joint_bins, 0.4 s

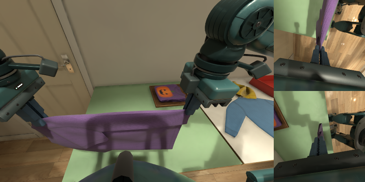R joints 105 52 -71 133 118 -105 -3, 283 -175 1117, 0 0 -100, -100 0 0, 3. L joints 107 62 -73 133 -61 107 -13, 285 222 1121, 0 0 -100, -100 -1 0, 4. Torso joints 405. Base. Head -6 40. Camera 114 -8 1342, 76 -7 -65, -10 -100 0

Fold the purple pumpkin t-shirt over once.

141 126 139 130 151 123 140 0 141 127 139 130 151 136 139 14 128 128 128 128 128 128
